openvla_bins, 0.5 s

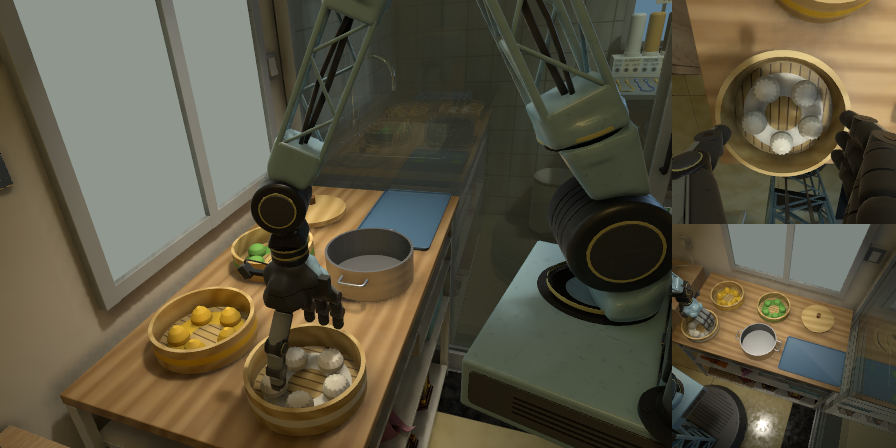R -58 210 816, 8 89 45, 42 -44 79, 143, tips 0 -84 176, 30 82 178, 0 82 178, -30 81 178. Camera 654, -8 -89 -45

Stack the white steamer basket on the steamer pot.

130 155 141 128 128 128 239 128 128 128 128 128 128 128 128 128 128 128 128
